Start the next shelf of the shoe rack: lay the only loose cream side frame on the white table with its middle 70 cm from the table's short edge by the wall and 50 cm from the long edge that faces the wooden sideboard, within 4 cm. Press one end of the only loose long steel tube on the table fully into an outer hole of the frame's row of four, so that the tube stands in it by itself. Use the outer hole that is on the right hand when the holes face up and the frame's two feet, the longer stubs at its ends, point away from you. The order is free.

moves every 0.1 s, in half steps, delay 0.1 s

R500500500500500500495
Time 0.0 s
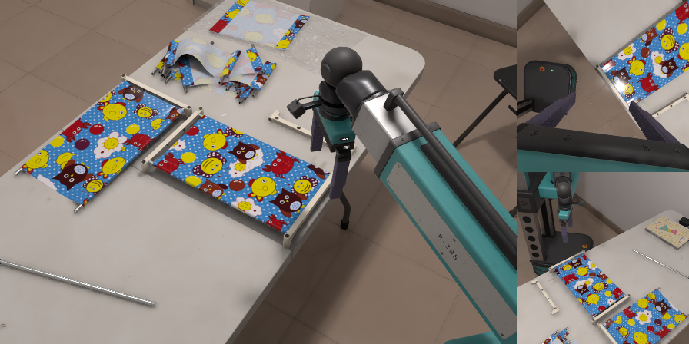C548 R540732458500600500478500598128e552667437

R500506511500504500500
R500514531500510500487
R501524555500516500500
R500534575500520500490
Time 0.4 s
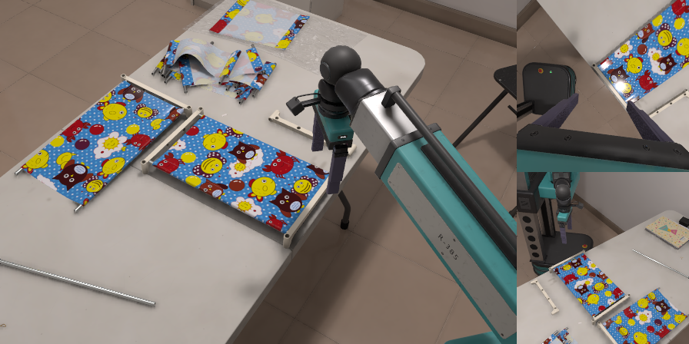C548 R540734463500600500483500598115e552668440

R500542589500526500500
R500544595500528500490
R500544595500528500500
R500544598503528500491
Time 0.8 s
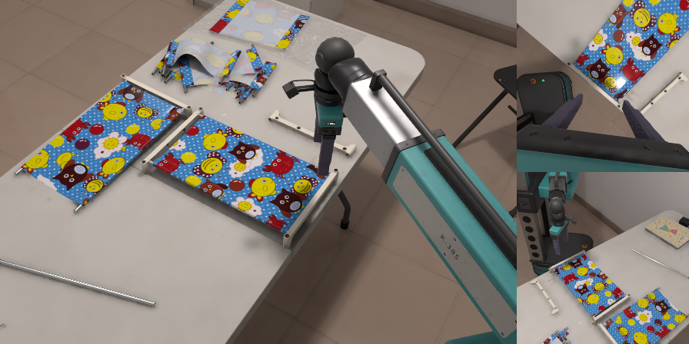C548 R540743482500600499502501600095e551674457

R500544598503528500500
R501544596501528499490
R501544596500528500500
R499544596501528501490
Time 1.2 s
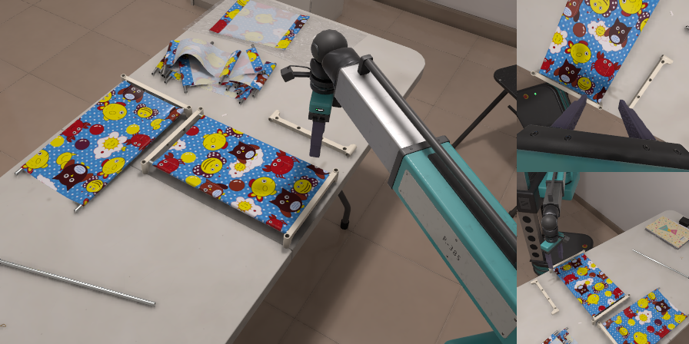C548 R541752503500600499523501597076e550682477

R501544596503528500500
R501544596503528500492
R500542592500526500500
R499538585500524500497
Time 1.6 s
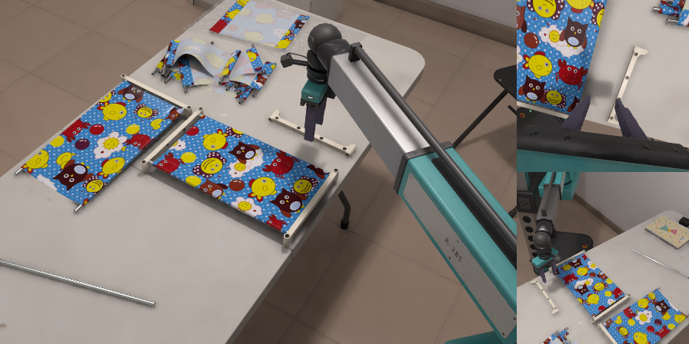C548 R541762523500600500542500591058e549691498

R499530568503520500500
R499520548503516500500
R501512527
hold
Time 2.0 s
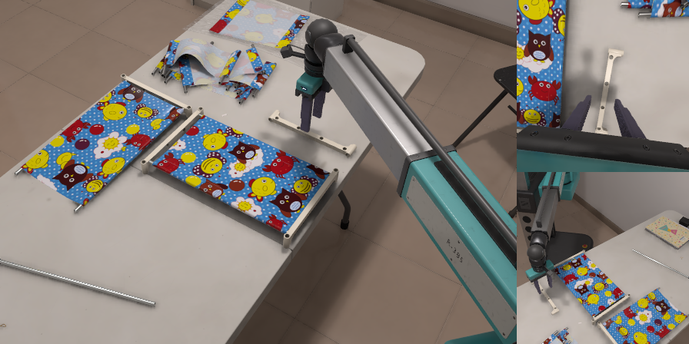C548 R541768536500600500554500584055e549697512

R500502500500500500500
hold
R500500500500500500494
R500510500
R500528500500500500488
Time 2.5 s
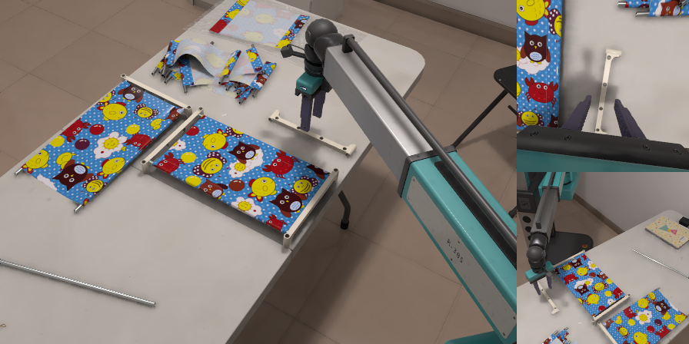C548 R541768537500600500555500584055e549697514

R500542500
R501546501500500500486
R501542501
R500532500
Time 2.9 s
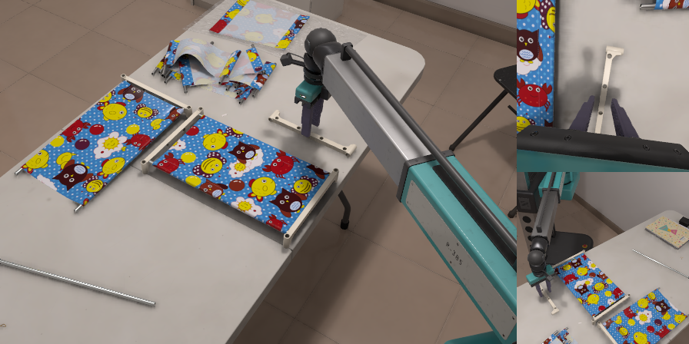C548 R541776537500600500555500584040e549704514

R499518499
hold
hold
R500500500500500500460
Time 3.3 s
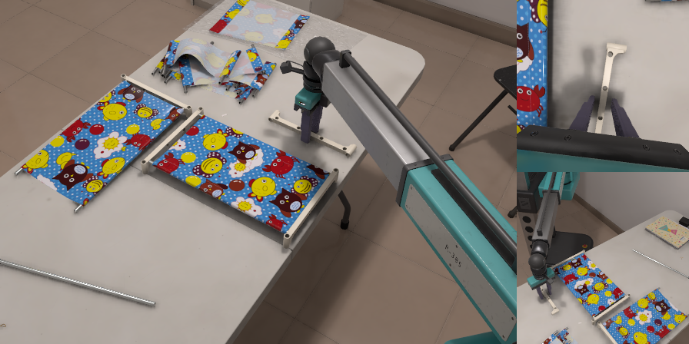C548 R541781537500600500555500584040e549708514

hold
hold
hold
hold
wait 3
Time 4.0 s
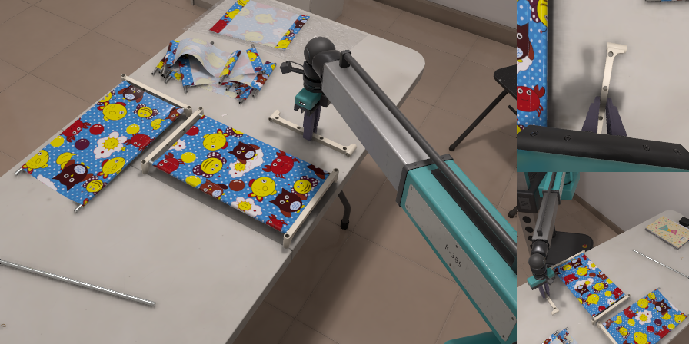C548 R541781537500600500555500584014e549708514

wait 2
R500484500
R500468500
R500454500
R500450500
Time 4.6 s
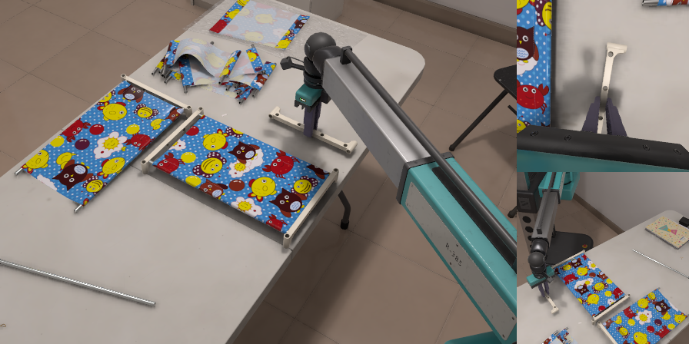C548 R541776537500600500555500584014e549706514

R500458500
R500470500
R500482500
hold
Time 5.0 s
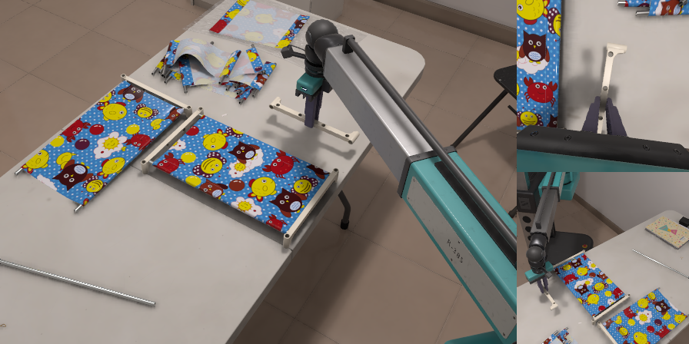C548 R541768537500600500555500584014e549698514

hold
hold
R485492484
R469482466
R451474444
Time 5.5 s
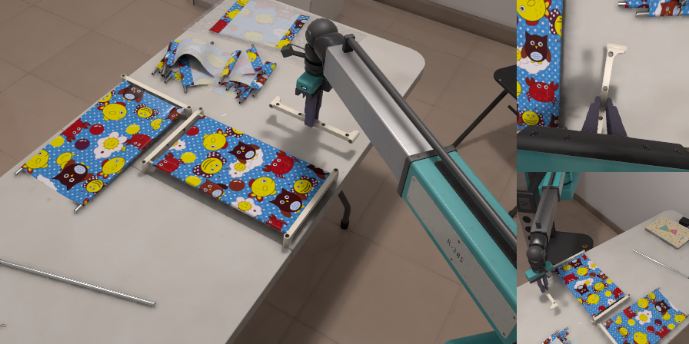C548 R540768536500600500555500584014e548697513

R439474431
R430482423
R428492417
R425498414
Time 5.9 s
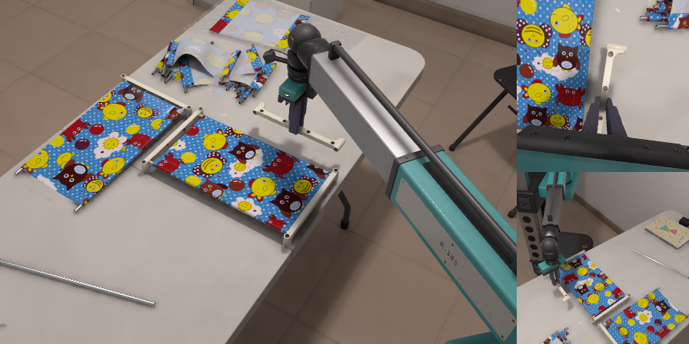C548 R528763522500600500555500584014e538692499

R423500415
R425500417
R425500417
R426500415
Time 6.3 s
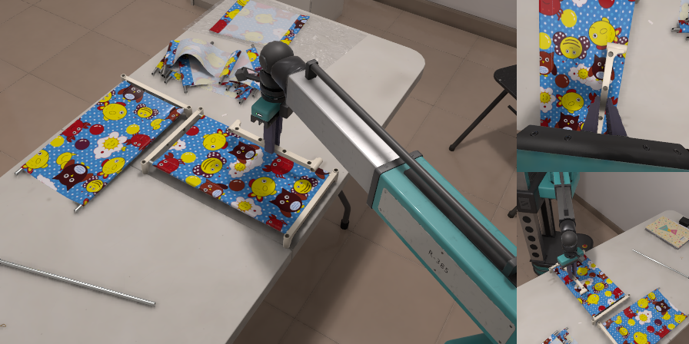C548 R512763504500600500555500584014e524692482

R426500415
R426500415
R425500417
R425500417
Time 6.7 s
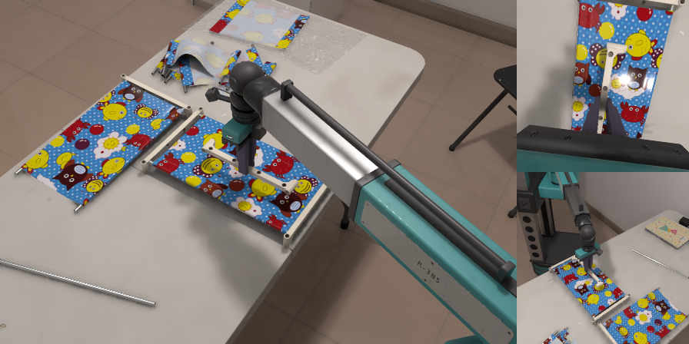C548 R496763486500600500555500584014e511692466

R425500417
R426500415
R428500417
R426500418
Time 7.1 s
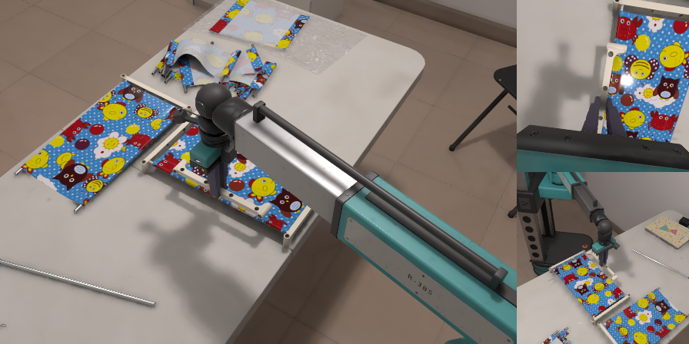C548 R478763466500600500555500584014e494692446

R425500417
R425500417
R426502415
R428512417
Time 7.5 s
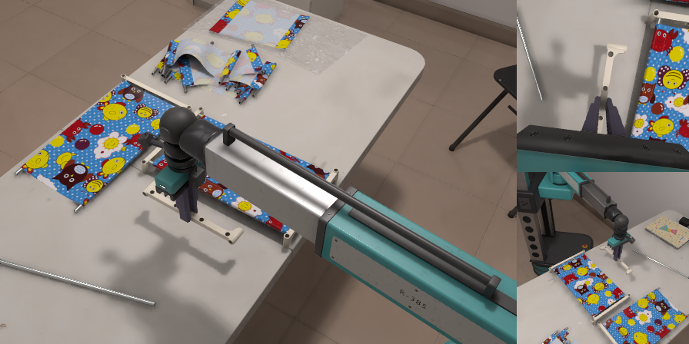C548 R464763450500600500555500584014e483692434

R430526423
R442546437
R457560453
R476560473
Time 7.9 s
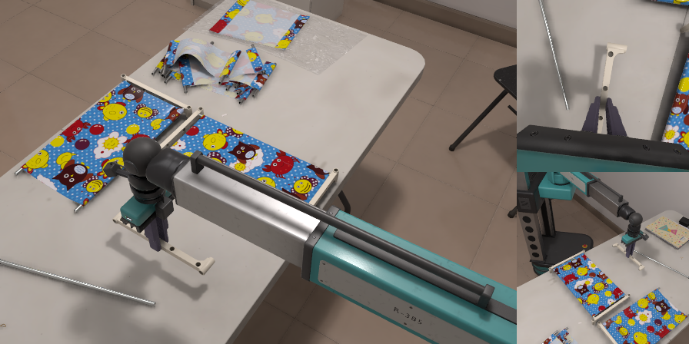C548 R450768434500600500555500584014e471697420

R490548490
R497536497
R500524500
R500512500
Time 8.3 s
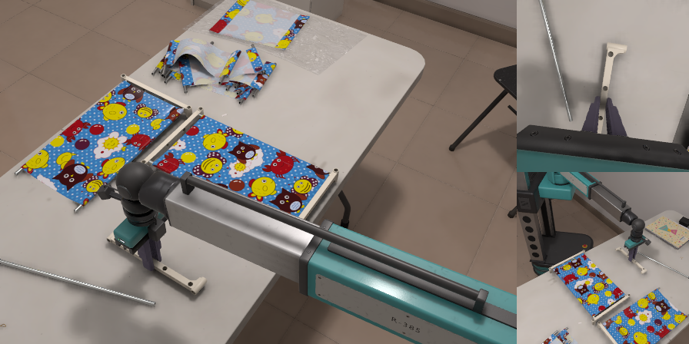C548 R446779430500600500555500584014e468707418

hold
hold
R500500500500500500522
hold
hold
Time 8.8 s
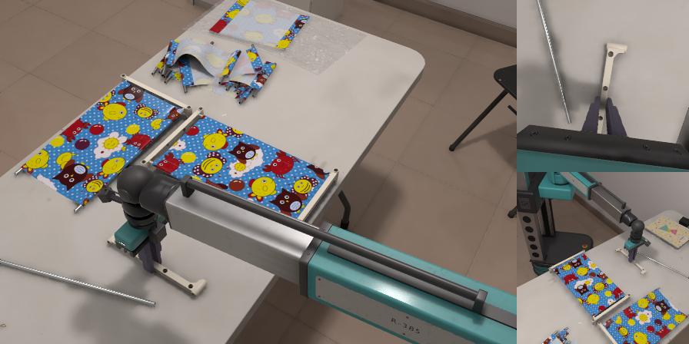C548 R446781430500600500555500584014e468708418

hold
hold
hold
R500496500
R500480500
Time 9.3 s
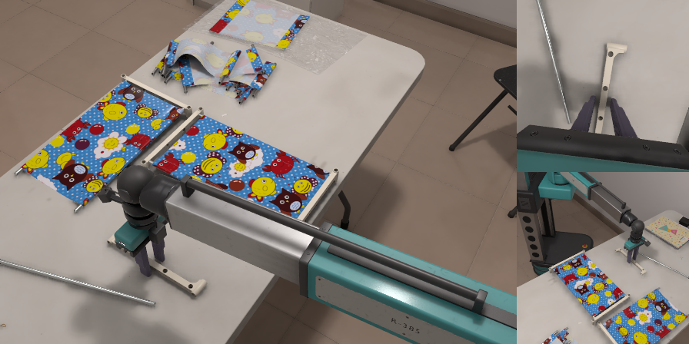C548 R446781430500600500555500584036e468708418

R499460499500498497504
R487446487499490493500
R469444474493482487508
R447466460492476483500
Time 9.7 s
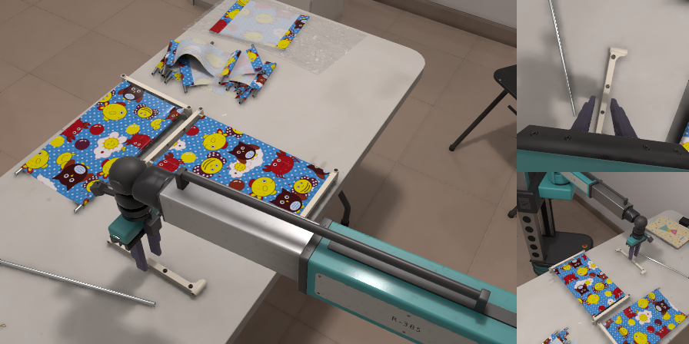C548 R444772428503600499550499586036e465702417

R431492450492474483505
R430506448492476483500
R436506454493480484500
R452504465495484489500
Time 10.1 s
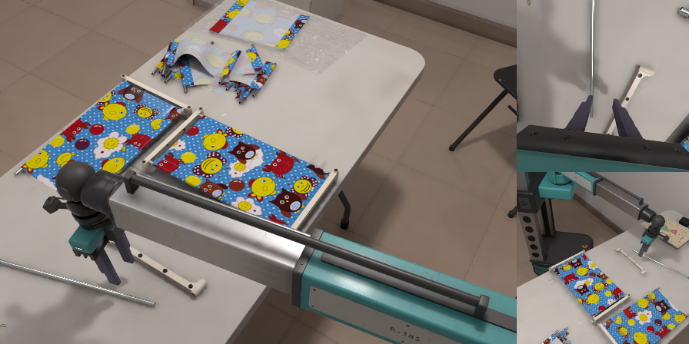C548 R429770417518598494533499594047e439700410

R468504475496488493500
R485502487
hold
hold
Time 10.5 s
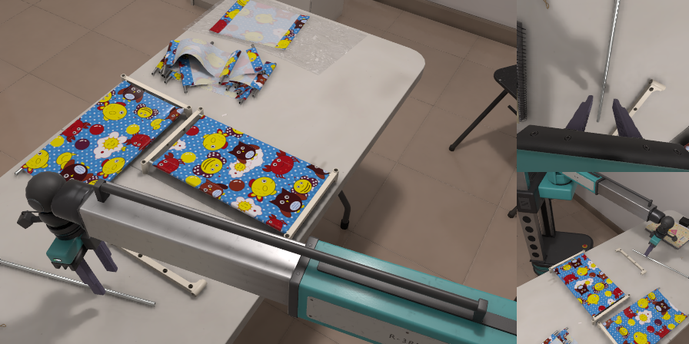C548 R425771413522597494527500596047e432701408

hold
R499514499499500499495
R497530497500500497488
R499538499500500497500
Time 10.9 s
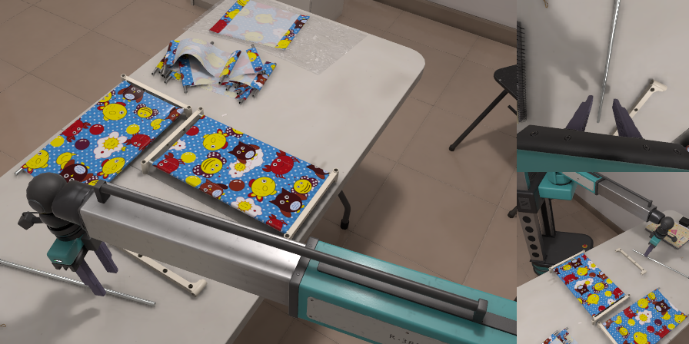C548 R425772413522597493528500596047e432702408

R499538499499500496485
R500530500
R500520500
R501510499
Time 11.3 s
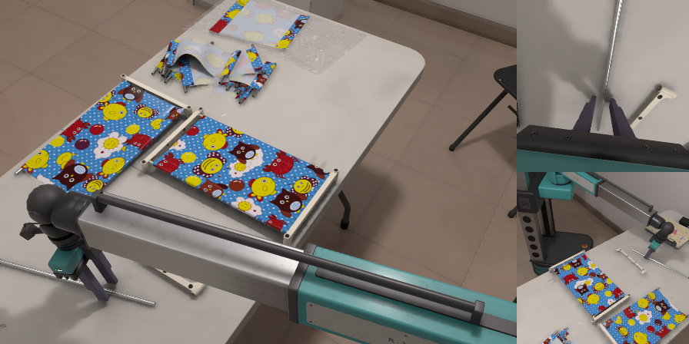C548 R425780413525597493528500596032e430709408

hold
hold
R500500500500500500468
hold
hold
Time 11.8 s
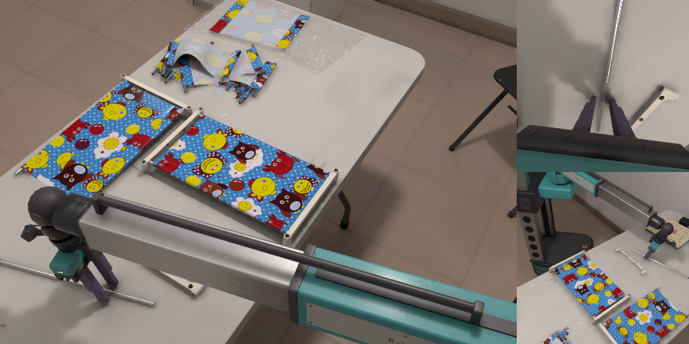C548 R425780413525597493528500596032e431710408

hold
hold
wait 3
R499486501499498504500
R497472500500496508500
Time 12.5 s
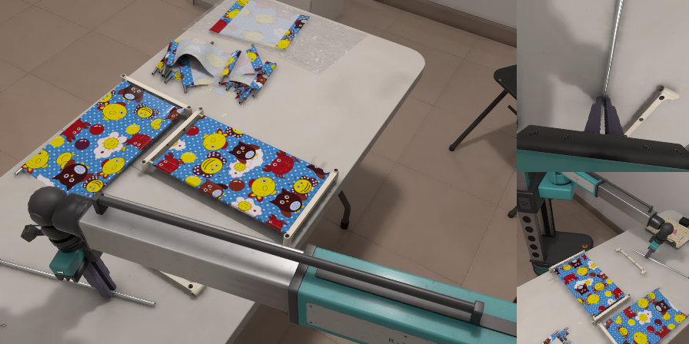C548 R425780413525597493528500596008e431710408

R497460500500496514500
R496456499498496516500
R496462501498496513500
R497474500500496508500
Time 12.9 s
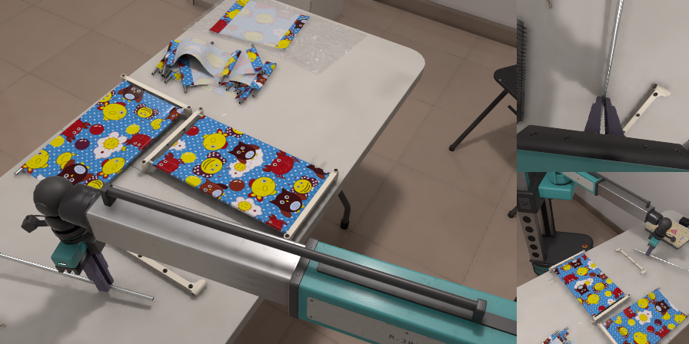C548 R424773413516598493525503597008e436702408

R497486500
hold
hold
hold
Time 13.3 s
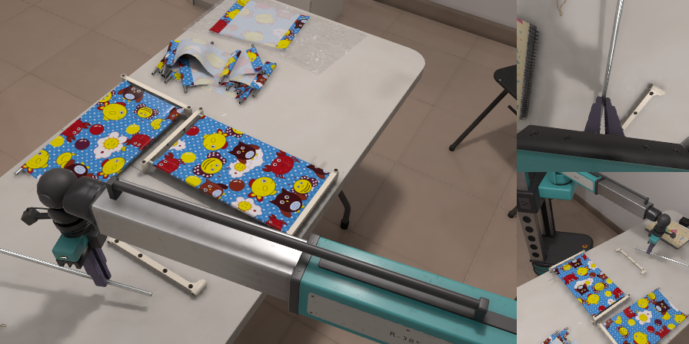C548 R424769413513599493523504597008e438699408

R504490499500498508500
R509478497498494516500
R513466496498492524500
R516460496497490531500
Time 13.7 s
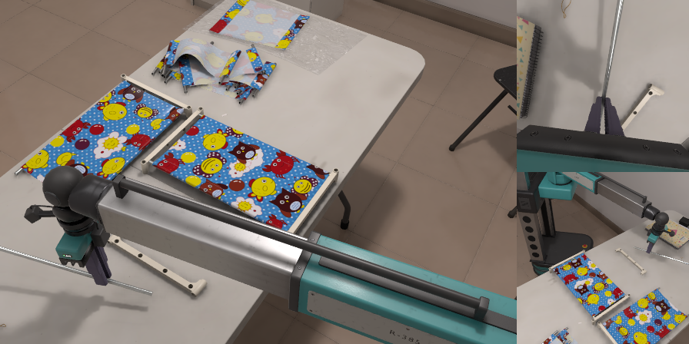C548 R425766413505600493520506598008e446695407

R520456497497488534500
R524452499498488535500
R527456496498488535500
R531458498497488537500
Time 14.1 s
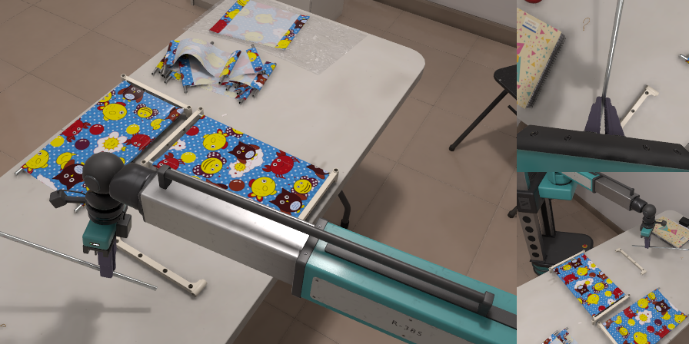C548 R429758412484598491510511599008e462689408

R533460499497488537500
R535464502498488535500
R538468502498486535500
R541470502495486535500
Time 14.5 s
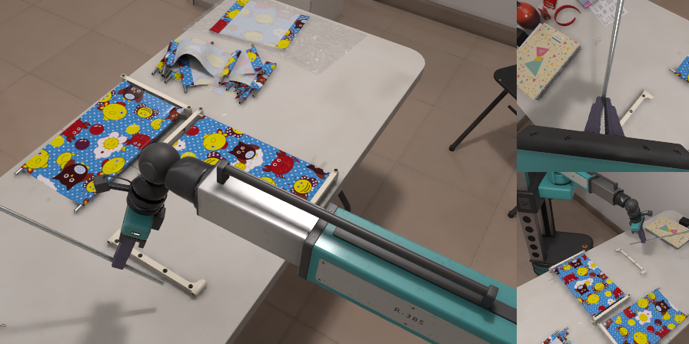C548 R436750412459590486498514599008e485687409

R544472502495488535500
R545476503498488535500
R547480505498488535500
R547484505498488535500
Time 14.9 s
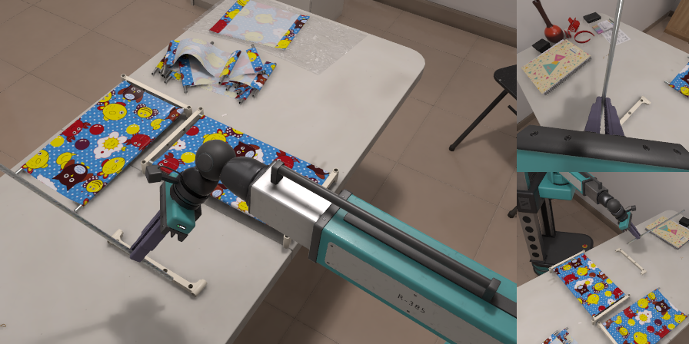C548 R445744412439576479484514598008e508690412

R548488506497488534500
R548492506495488535500
R548500506497488537500
R547504505498486535500
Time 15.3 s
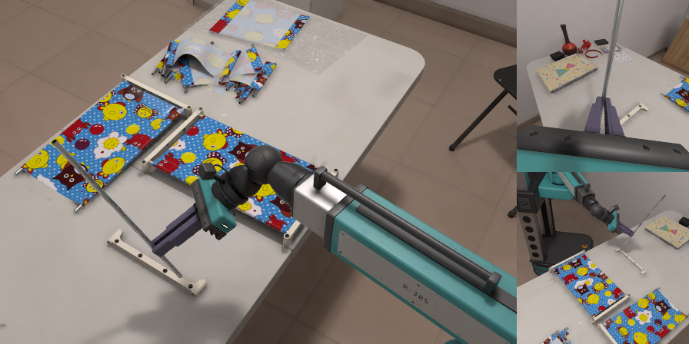C548 R455741414423557472472511596008e527699416

R545510503497486534500
R541514505498488533500
R532516505498490530500
R524520502498492521500
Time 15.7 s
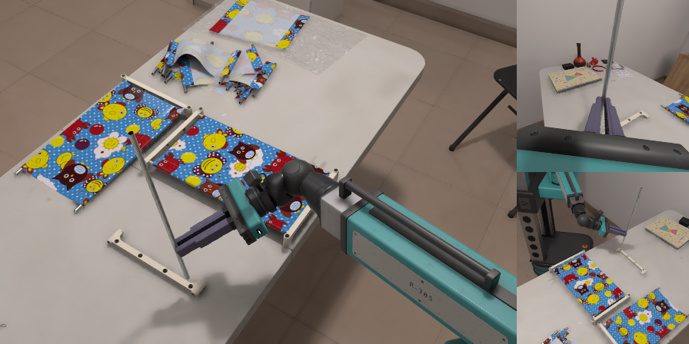C548 R466743415413533462461503592008e543717423

R513524502500496511500
R504526501500498503500
R500518500
hold
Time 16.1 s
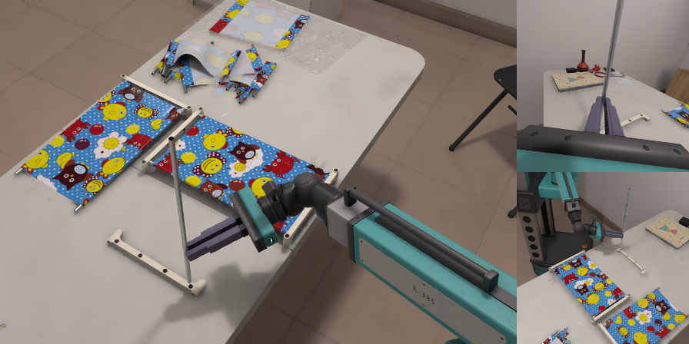C548 R468747415412526460458500591008e544723424

hold
hold
R500508497
R500516497
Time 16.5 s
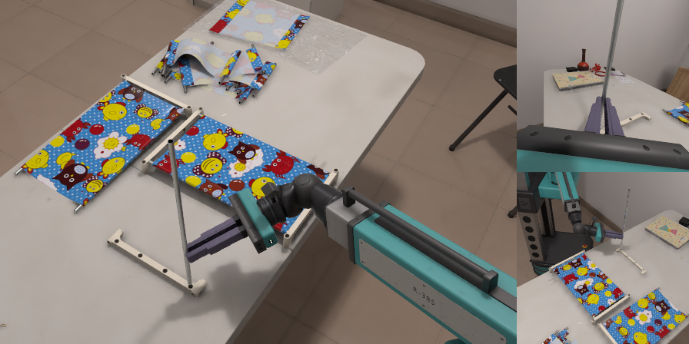C548 R468748415412526460458500591008e544723424

R501518499
R500516500
R500514500
R500514500501500499500
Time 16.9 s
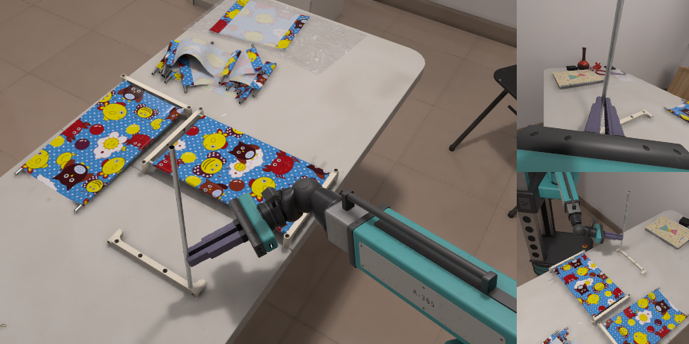C548 R469752415412526460458500591008e544726424

R500516500503500497500
R500520500501500496500
R500524500502500493500
R500524500
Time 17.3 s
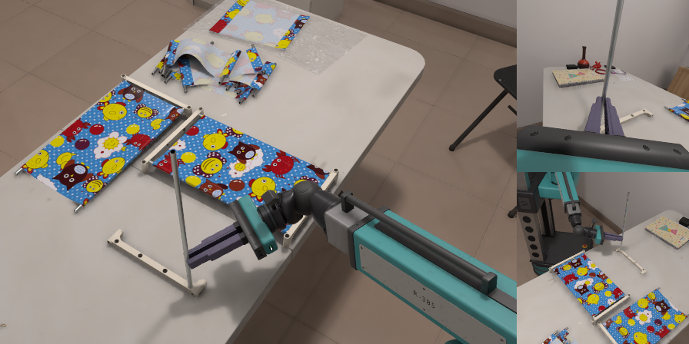C548 R469754415412526460458500591008e544728424

R500520500
hold
hold
hold
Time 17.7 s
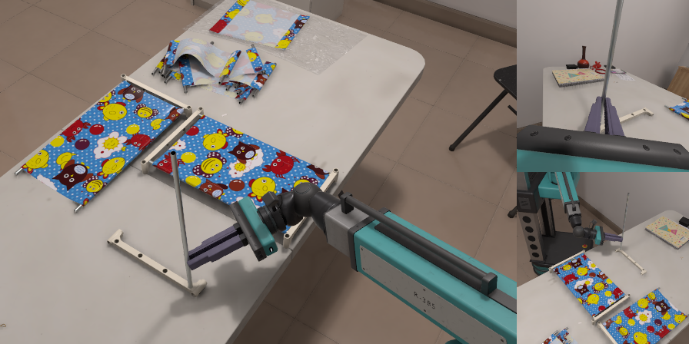C548 R469754415412526460458500591008e544729424

R500512500501500496500
R500506500500500497500
R500500500
R500494500501500499500
R500494500500500500500
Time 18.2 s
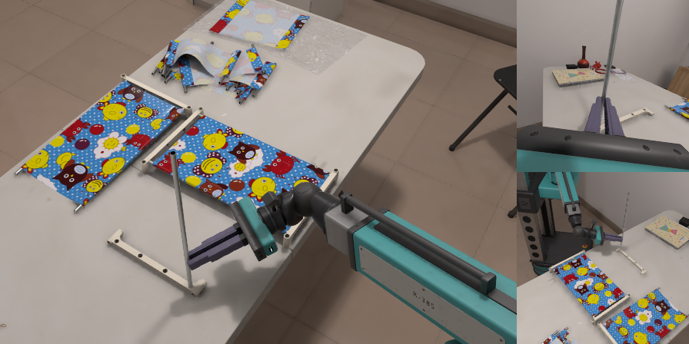C548 R469754415412526460458500591008e544728424

hold
hold
R500504500
R500506500500500500540
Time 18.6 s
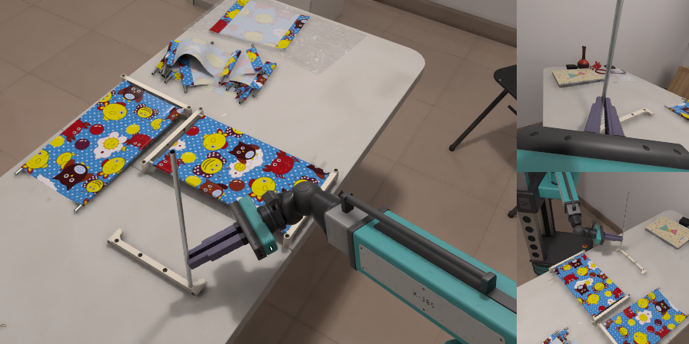C548 R469754415412526460458500591008e544728424

R499506501500500500540
R500502500500500500540
R500502500500500500540
R499502499500500500538
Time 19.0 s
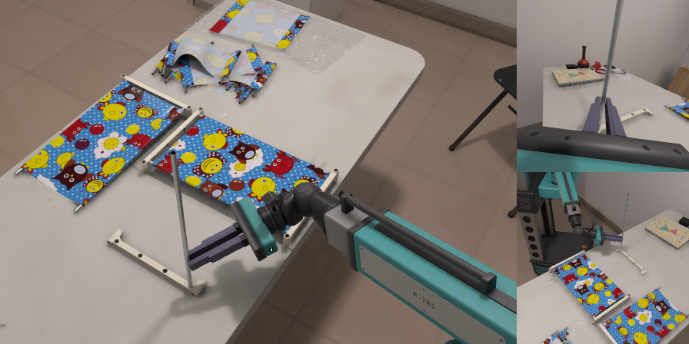C548 R469755415412526460458500591023e544729424

hold
R501500501
R515496507
R531492515
